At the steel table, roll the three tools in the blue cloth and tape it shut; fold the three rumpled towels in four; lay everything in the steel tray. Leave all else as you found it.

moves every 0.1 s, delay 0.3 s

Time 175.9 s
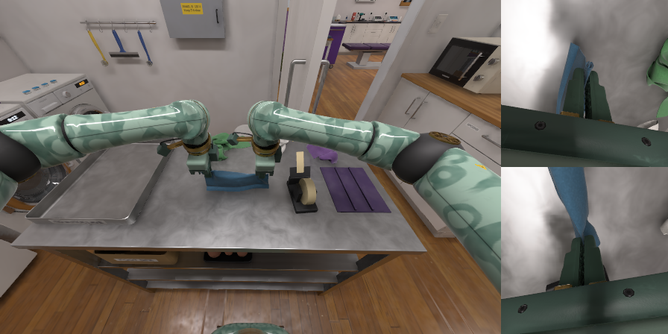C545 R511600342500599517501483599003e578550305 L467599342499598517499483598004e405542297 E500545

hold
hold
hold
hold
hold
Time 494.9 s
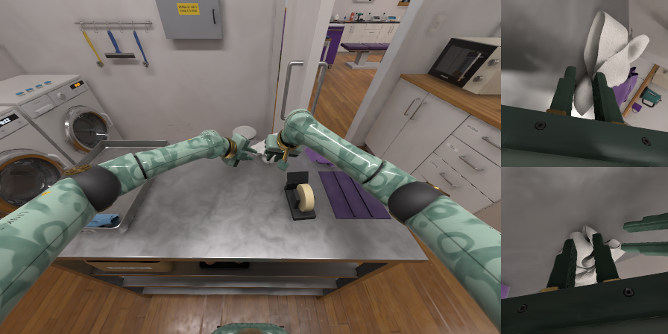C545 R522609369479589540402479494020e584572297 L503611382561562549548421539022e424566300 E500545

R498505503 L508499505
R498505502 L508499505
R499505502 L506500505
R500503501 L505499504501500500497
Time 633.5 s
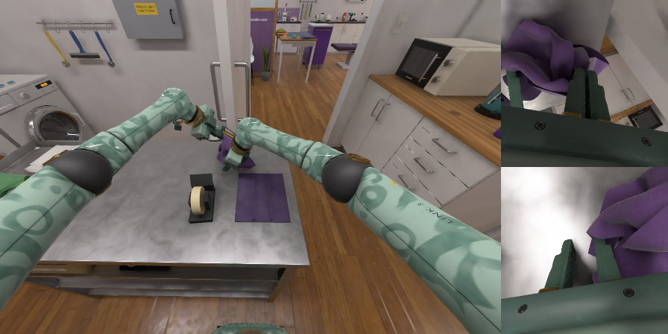C545 R477619368455588518523492597023e548561303 L471597393547579539513449585002e423557302 E500545

hold
R500503499501500500496
hold
hold
hold
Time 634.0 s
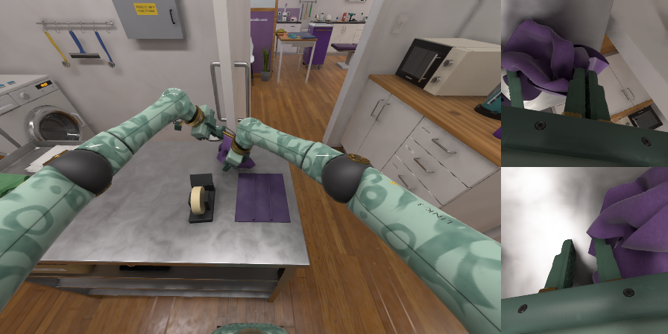C545 R477619368455587518523492597023e548561303 L471597393547579539513449585002e423557302 E500545

R500503500500500499496
hold
R500502500500500500493
hold
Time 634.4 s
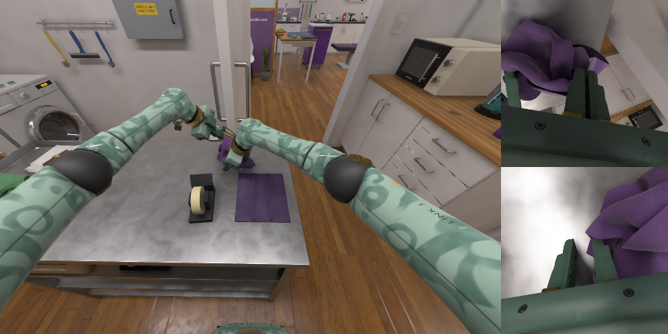C545 R477619368455587519523491597019e549561303 L471597393547579539513449585002e423557302 E500545

R500503500500500500497
hold
R501503500499500499497
hold
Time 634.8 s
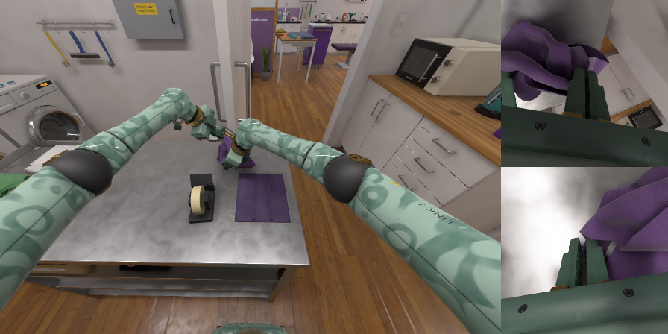C545 R477619368455587519523491597007e549561303 L471597393547579539513449585002e423557302 E500545

hold
hold
R500502500500500500500
hold
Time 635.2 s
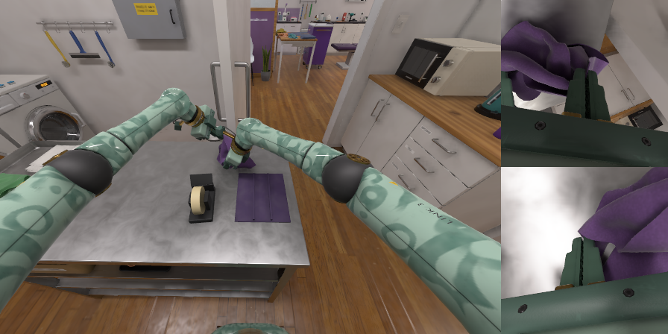C545 R477619368455587518523491597001e548561303 L471597393547579540513449585002e423557302 E500545

hold
R501501499 L500499500
R501500499500500499500 L500498500
R502497500501499499500 L499497499
R502494500502498498500 L499496499
R503491500502497497500 L498495499
R504489499502496497500 L498494498499500501500
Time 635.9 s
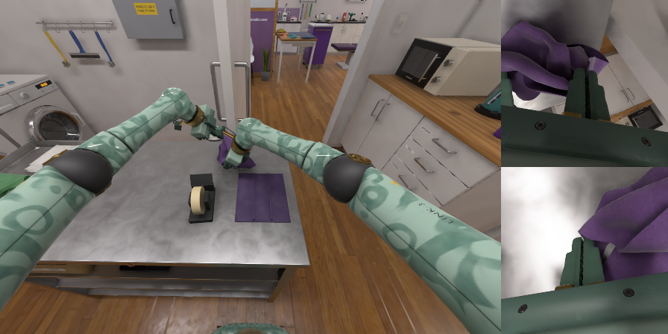C545 R477618368455587519523491597001e548561303 L471596393547579539513449585002e423557302 E500545

R505488499504494496500 L497493498499499502500
R507488499505492495500 L497491498500498502500
R509488498506490494500 L495490497501498502500
R509489497507489493500 L495490497500498503500e492491499
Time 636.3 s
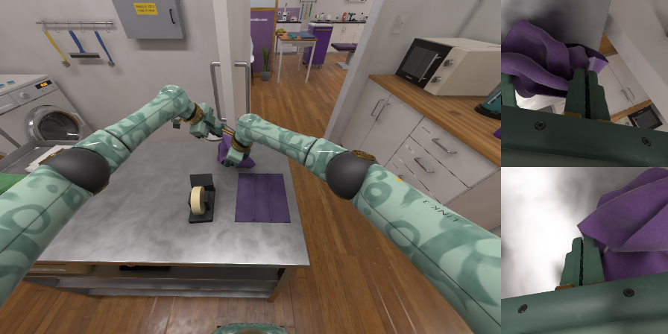C545 R479615368457588519518487598001e550559304 L470595392547579539513450586002e422556302 E500545

R509488498507488492500 L495489497500497504500
R510488499507489493500 L495488497500497504500
R509489498506490494500 L496490497500498503500
R508490498505491494500 L497492498500499502500
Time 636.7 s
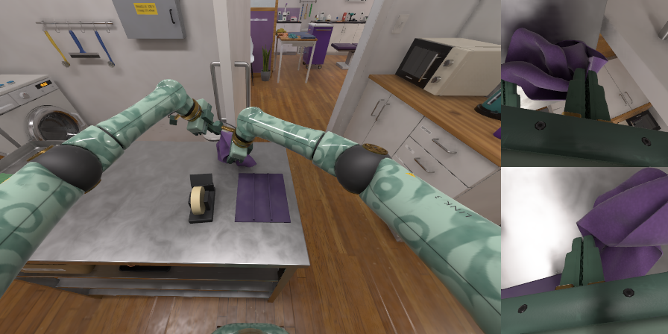C545 R482610368463590522502477597001e555556305 L468591392543581541512450586002e419554302 E500545

R505493499504494496500 L498494499500499502500
R503496499502496498500 L498496499
R502498499501498499500
hold
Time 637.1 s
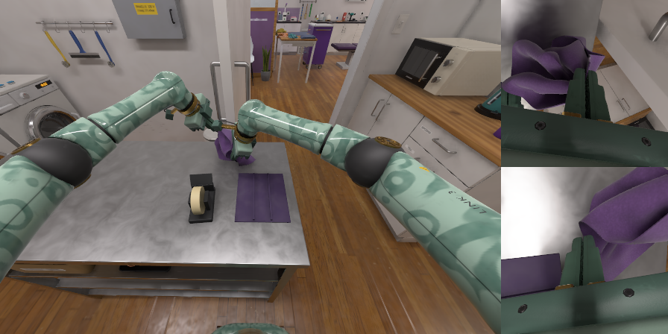C545 R486605368468591525484469594001e558553306 L466586391538583542511451586002e417551302 E500545

hold
hold
hold
L501499499
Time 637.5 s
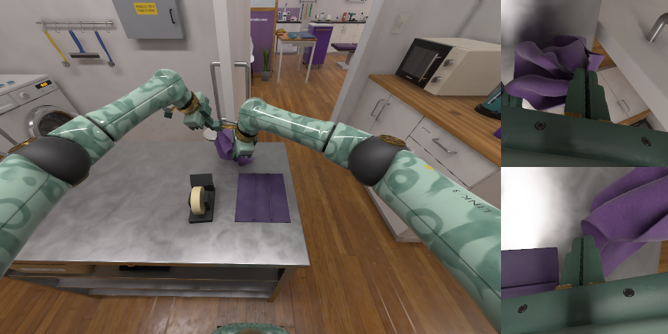C545 R487604368469591526480467592001e559552306 L466586390536583542511451586002e417550302 E500545

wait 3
R501498500501498499500 L500498499
R502496500502496498500 L500496498500499501500
R504492499503493496500 L498494497
R505489499504490495500 L498492496500499502500
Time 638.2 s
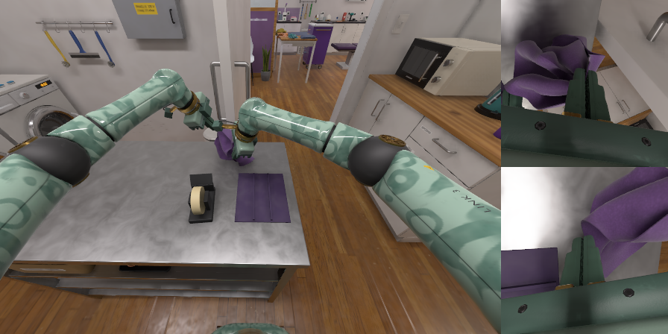C545 R487604368469591526480467592001e559552306 L466586390536583542511451586002e417550302 E500545

R506487499505487494500 L498490495500498502500
R508485499506485493500 L497489495500498503500
R508484499506485493500 L496488494500498503500
R507484499506485492500e505489500 L497488494500498502500
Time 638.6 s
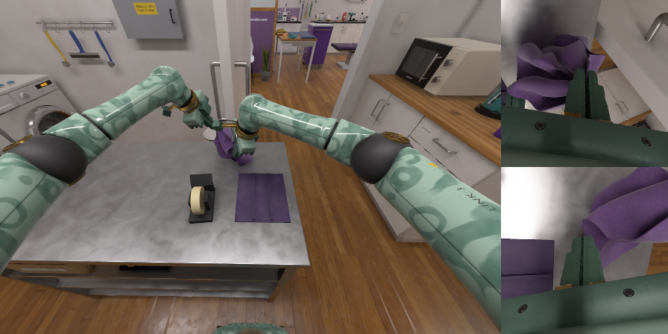C545 R488601368471592527469464588001e560550306 L466583389534584543511451586002e416549302 E500545

R507484499506485492500e505489500 L497488494499498502500
R508484500506485493500e506489501 L497488495499498503500
R508486499506485493500 L497488495500498503500
R508485500506485492500 L497488495500498502500
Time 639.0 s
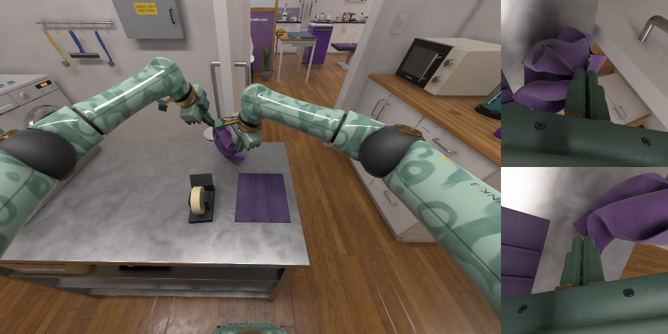C545 R491595367475592529446462575001e562547307 L464579387530585544510451587002e413546301 E500545

R506484499506485493500 L496488494500498502500
R506483499506485493500 L497488494500498503500
R507484499506485492500 L497488495500498503500
R507484500505485492500 L497487495500498502500
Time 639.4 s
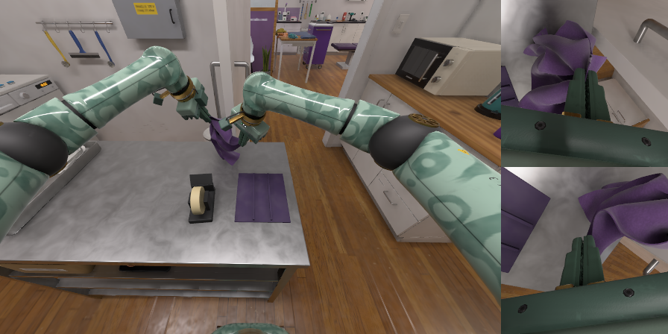C545 R495588368478592532426463556001e565542307 L463574385525586545509452587002e412542301 E500545

R505483500504484492500 L496487494499498502500
R504482500504484492500 L495487493499498502500
R504483499503485492500 L496487493499498502500
R504482499503485492500 L496487493499497502500
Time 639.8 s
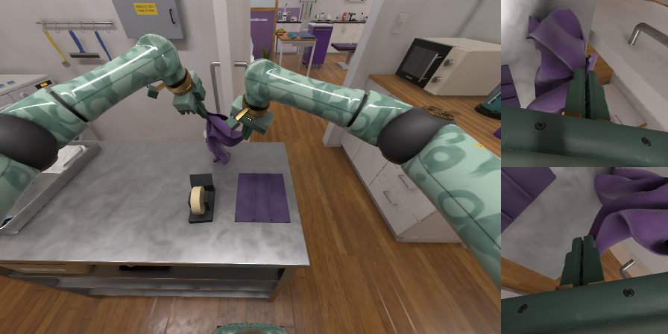C545 R498581368481592535411468534001e567539307 L461568383521587546508452587002e411539300 E500545

R504482499504485492500 L496486494499497502500
R504482500504485491500 L496486494499498502500
R504482500503485491500 L496487493499498502500
R503483500503485492500 L495487493499498502500
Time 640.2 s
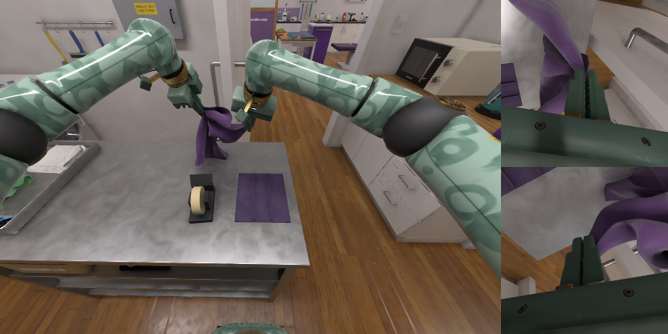C545 R500573368484592536403479510001e567535307 L459563380516588545506454588002e410535300 E500545

R504482500504484492500 L496487494499498502500
R504482499504484492500 L496486494499497501500
R504483499503485491500 L496487493499497502500
R504482500503485491500 L496486493499498502500
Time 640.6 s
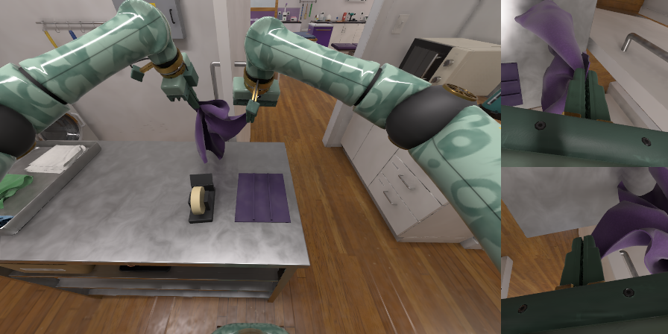C545 R501565368487592537401492486001e566531306 L457557377512589544504455589002e409531299 E500545

R503482500503485492500 L496487494499498502500
R503483500502484492500 L497487495
R503483500502484491500 L497487495499499501500
R503483500502485492500 L497486495499499501500
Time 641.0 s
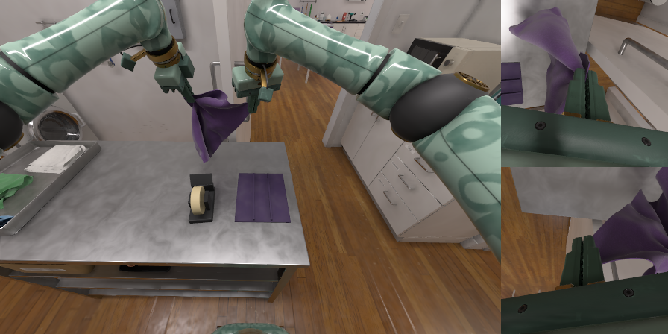C545 R503558368490592539408506462001e565527306 L456551375508590543502456590002e409527298 E500545

R502483499502484492500 L497487495499499502500
R503483500502484492500 L498487495499499502500
R503484500502485492500 L498487495499499502500
R502484500502485491500 L497487495
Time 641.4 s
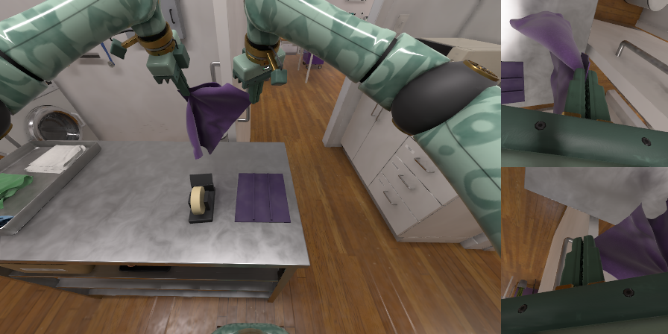C545 R504550368492592539421518441001e564524305 L454546373506590542501457590002e409523298 E500545

R502483500502484491500 L497487495500499501500
R503483499502484492500e496488498 L496487495500498502500
R503485499502486493500 L498488496499499502500
R503486500501489494500 L498490496
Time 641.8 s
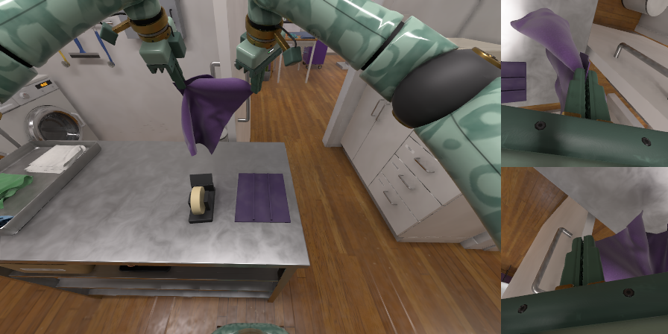C545 R505543368494592540441529425001e561521305 L453540371503591541501459591002e410519297 E500545

R501491500501492495500 L498493497499499501500
R500495500501495497500 L498496498
R501497500
hold
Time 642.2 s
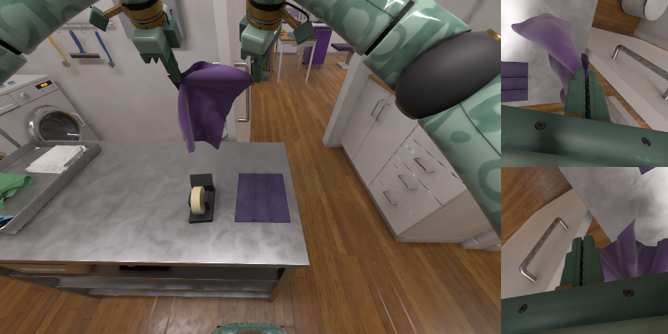C545 R506537369495591540462536415001e559517304 L452536369501591541501459591002e410516296 E500545

R501499499
hold
hold
hold
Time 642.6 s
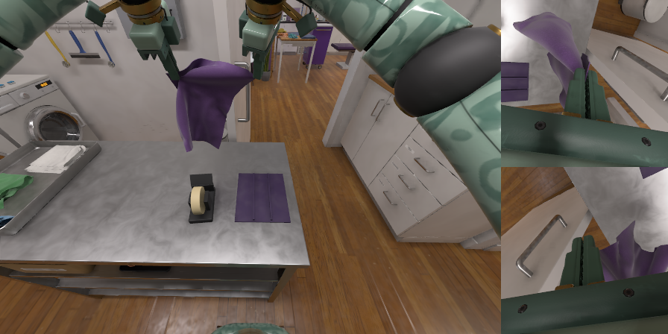C545 R506536369496591541466537413001e559516303 L452535369500592540500460592002e411515296 E500545

hold
hold
hold
hold
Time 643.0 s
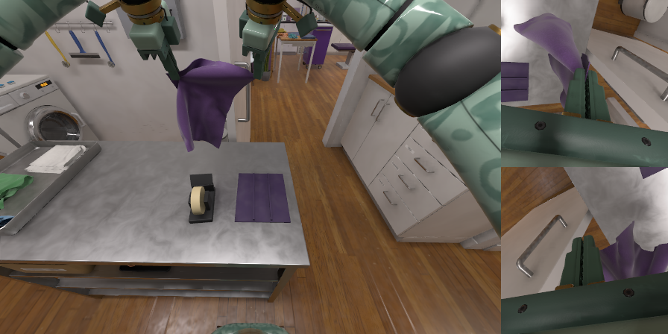C545 R507536369496591541466537414001e559516303 L452535369500592540500460592002e411515296 E500545

hold
hold
hold
hold
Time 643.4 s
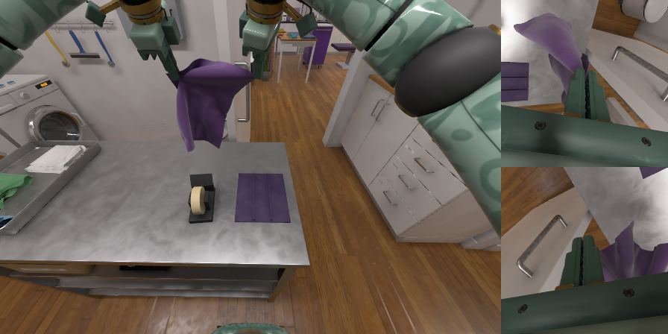C545 R507536369496591541466537414001e559516303 L452535369500592540500460592002e411515296 E500545

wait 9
L499499499
hold
hold
hold
hold
hold
hold
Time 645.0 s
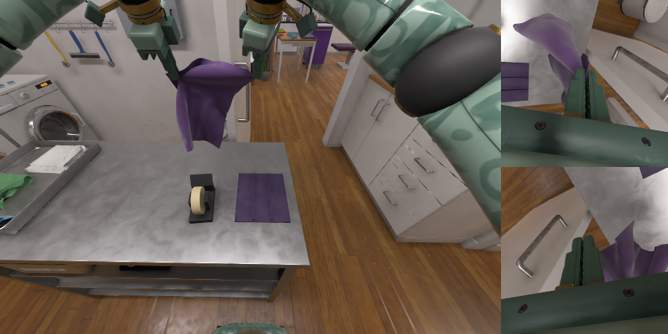C545 R507536369496591541466537414001e559516303 L452535369500592540500460592002e411515296 E500545

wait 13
B500502500
B500507500
B500513500
B500520500
B500527499
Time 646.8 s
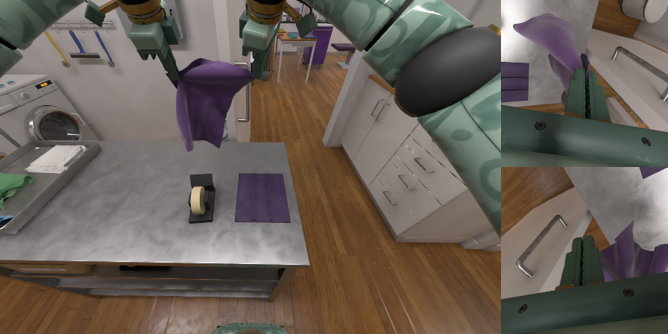C545 R507536369495591541466537414001e559516303 L452535369500592540500460592002e411515296 E500545

B500533499
B500538499
B500542499
B499546500
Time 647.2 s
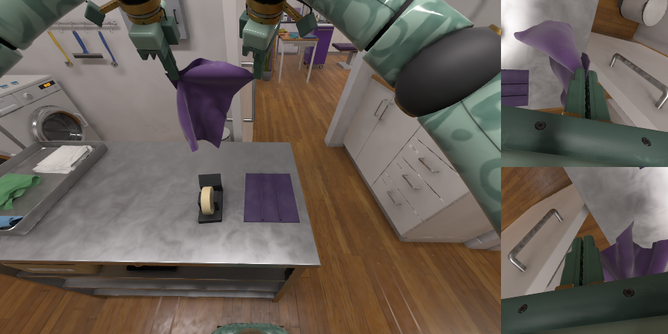C545 R507536369495591541466537414001e559516303 L452535369500592540500460592002e411515296 E500545

B499551499
B500554499
B500557499
B500558499
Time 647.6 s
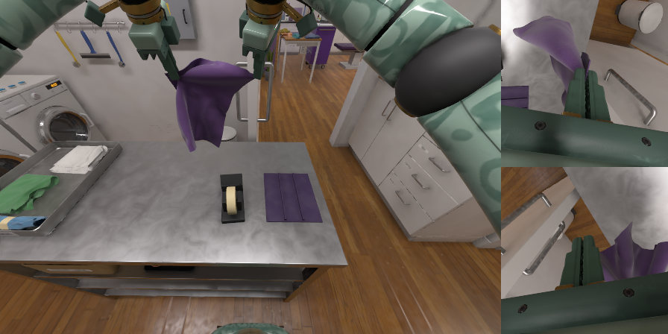C545 R507536369495591541466537413001e558516303 L452535369500592540500460592002e410515296 E500545

B500560499
B500560499
B500560499
B499558499
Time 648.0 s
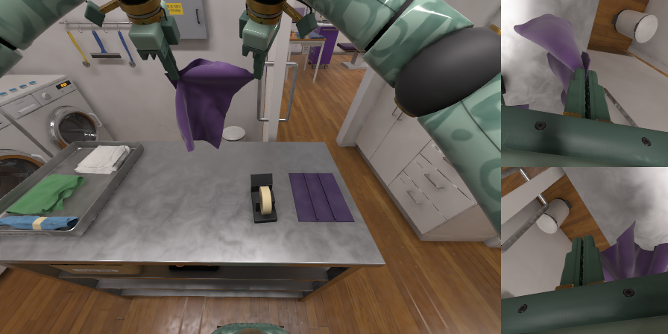C545 R507536369495591541466537414001e559516303 L452535369500592540500460592002e411515296 E500545

B499555499
B500554499
L500499500 B500550499
B500547499
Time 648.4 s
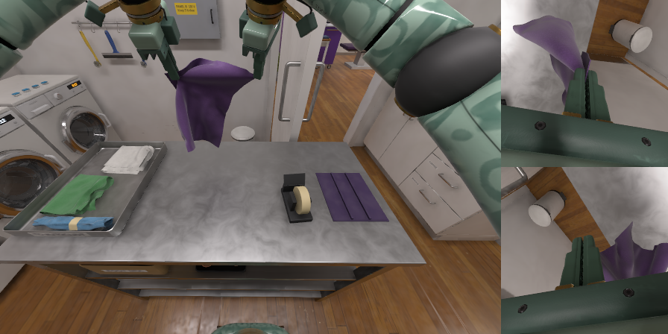C545 R507536369496591541466537413001e559516303 L452535369500592540500460592002e411515296 E500545

B500541500
B500537500
B500531499
B500526499
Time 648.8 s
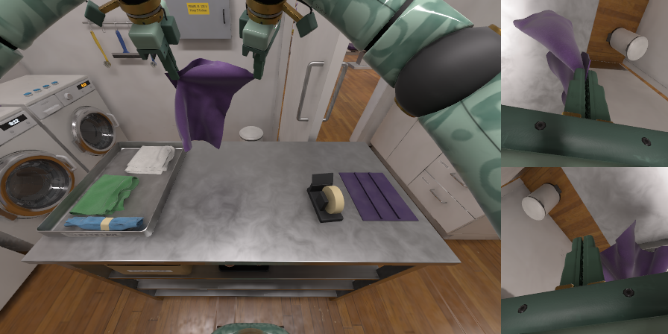C545 R507536369496591541466537414001e559516303 L452535369500592540500460592002e412515296 E500545

B500519500
B500513500
hold
hold
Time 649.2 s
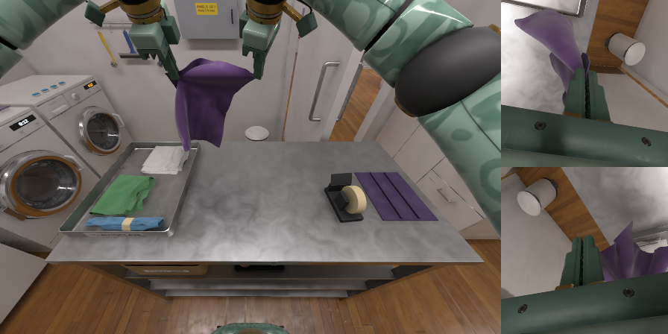C545 R507536369496591541466537414001e559516303 L452535369500592540500460592002e411515296 E500545

hold
hold
hold
hold
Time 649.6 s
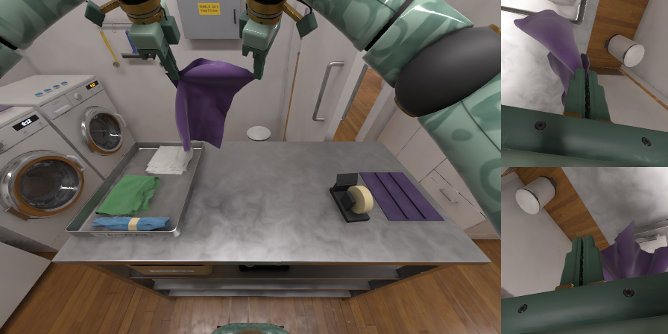C545 R507536369496591541466537414001e559516303 L452535369500592540500460592002e411515296 E500545

hold
hold
hold
hold
